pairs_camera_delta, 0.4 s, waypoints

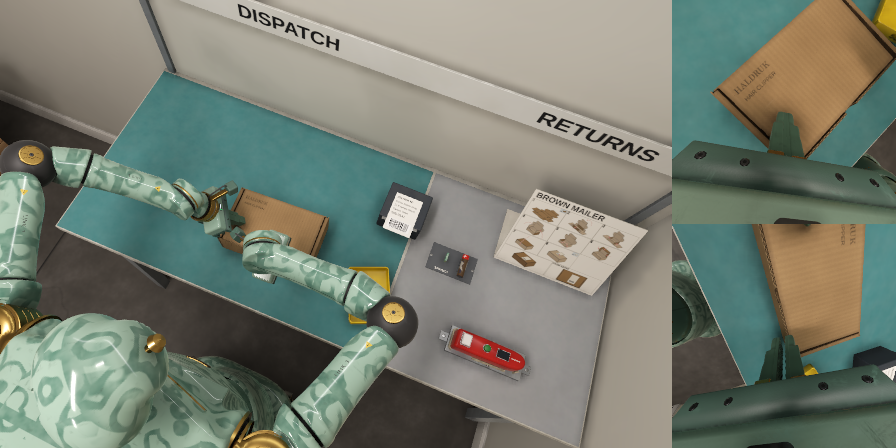R -139 88 1140, 3 15 99, 34 -93 13, 6. L -251 -9 1222, 43 22 87, 23 91 -34, 0. Base. Camera 1235, 5 -37 -93

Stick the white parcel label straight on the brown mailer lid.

R: position x=+77 y=-14 z=+9 rotation rx=+15.4 ry=+6.5 rz=-0.9 grip=+6 | L: position x=+3 y=-8 z=-18 rotation rx=+0.5 ry=-0.7 rz=+1.9 | base forward=+0 left=+0 turn_left=+0.0
